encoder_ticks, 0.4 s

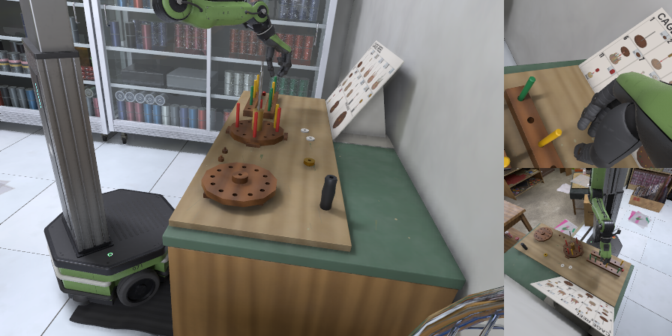R joints 15 11 78 -58 11, 564 -276 884, -4 -7 -100, 98 -21 -2, 17, tips 15 31 124, 24 63 125, 6 63 125, -10 40 66. Torso joints 872. Base. Camera -275 -1229 1169, 55 69 -48, 80 -59 7
2213,2178,2930,1390,2176,17,15,31,124,24,63,125,6,63,125,-10,40,66,872,0,0,2048

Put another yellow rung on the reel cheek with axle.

2227,2154,2871,1452,2125,17,15,32,124,24,62,125,6,63,125,-10,40,65,872,0,0,2048
